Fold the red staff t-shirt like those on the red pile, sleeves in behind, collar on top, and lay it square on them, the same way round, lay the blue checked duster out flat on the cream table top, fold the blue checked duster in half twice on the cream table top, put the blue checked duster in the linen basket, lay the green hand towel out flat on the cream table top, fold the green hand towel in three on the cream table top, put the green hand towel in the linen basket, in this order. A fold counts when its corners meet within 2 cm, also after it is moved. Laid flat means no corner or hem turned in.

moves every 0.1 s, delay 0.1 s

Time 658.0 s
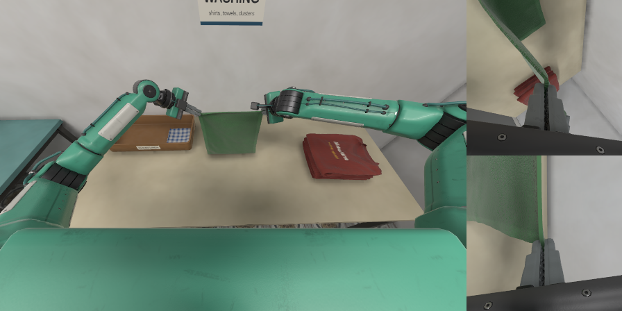C555 R536614394481570569482428567003e630563316 L467614391569567528531438572003e378602301 E500555

R501523474 L501523474503503502500
R502523474501499500500 L501523474503503502500
R502523474 L501523474503503501500
R501523474500499500500e505512493 L501522474503503501500
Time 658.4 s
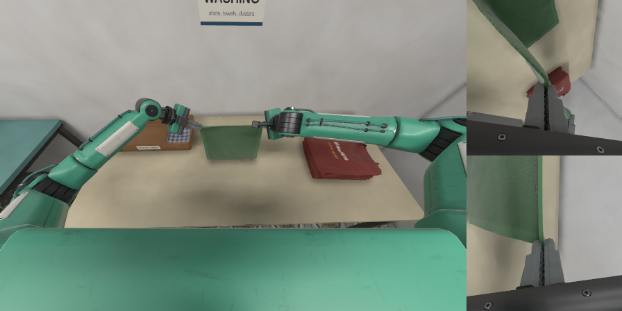C555 R536626382480569569481428566003e633570312 L467626379568567528536435567003e373605292 E500555

R501523474500498500500e504511493 L501522473503503502500
R501523474 L501522473503503502500
R501522473500499500500 L501523474503503501500
R502522473500499500500 L500523474503503501500
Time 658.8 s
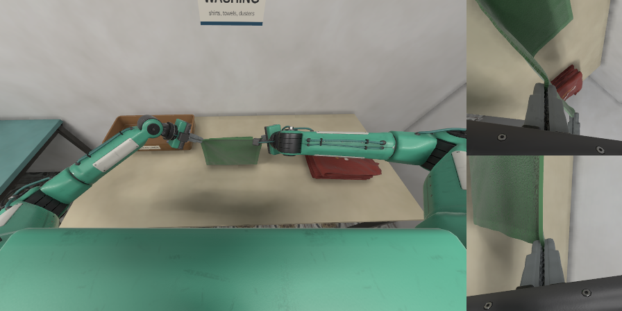C555 R536636371478569569480427566003e636575308 L468636368568567529540433563003e369608284 E500555

R502523474 L501522474503503501500
R501523474500498500500 L501522474503503501500
R501523474 L501523474503503502500
R501523474 L501522473503503502500
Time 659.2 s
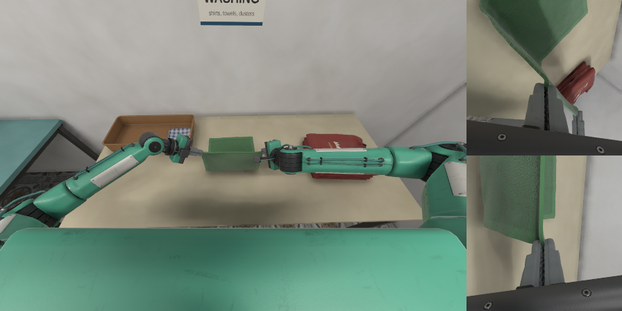C555 R537646360477569569479427565003e638582304 L468646357569567528543431558003e366610275 E500555

R502523474501499500500 L501522473503503502500
R502522474501498500500e502512491 L501523473503503501500
R501522473 L501523474504504501500
R501523473500498499500 L501522474504504502500
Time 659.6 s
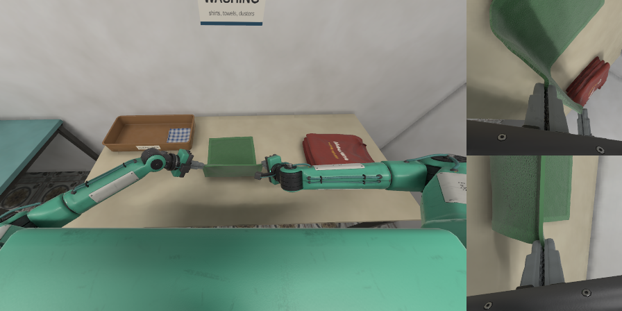C555 R538656349475568569478427564003e639589299 L469656346569567529547429553003e363612268 E500555

R501523474 L501522474503503502500
R502522474500498500500 L501523473503503502500
R501522474 L501523473504504501500
R501522474501499500500 L501521474504504501500
